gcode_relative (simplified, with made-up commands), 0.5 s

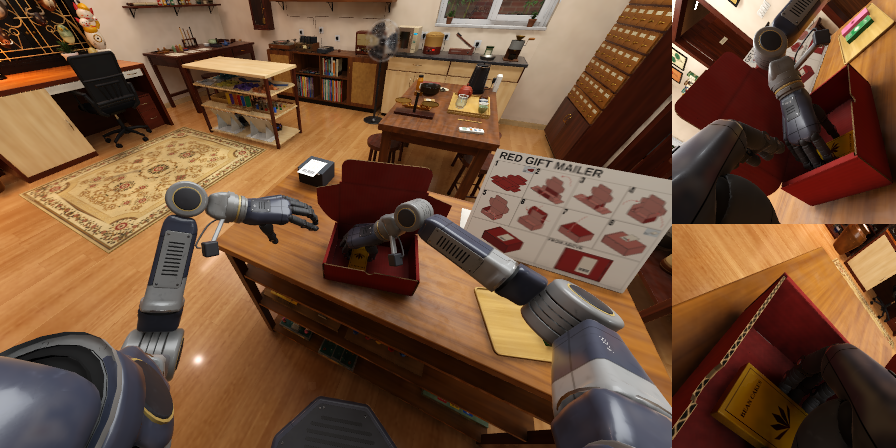R 525 2 841, 14 -2 -99, 8 100 -1, 47, tips 15 14 124, 21 76 125, 4 76 125, -13 76 121, -28 71 109. L 478 171 973, 30 -30 -91, -24 90 -37, 96, tips 16 11 123, 21 -102 125, 4 -104 126, -13 -105 122, -28 -103 103. Base. Camera 114 12 1393, 69 10 -71, 14 -99 0

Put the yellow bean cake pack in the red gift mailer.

T1 G91 G1 X-0.1 Y-0.2 Z-6.3 A0.0 B0.0 C0.0 S44.7
T1 M100 (thumb) -0.2 -24.9 4.4
T1 M100 (index) 0.2 12.9 1.8
T1 M100 (middle) 0.4 9.2 1.8
T1 M100 (ring) -0.2 4.2 0.6
T1 M100 (little) -0.1 1.1 0.0
T2 G91 G1 X0.2 Y0.4 Z-0.2
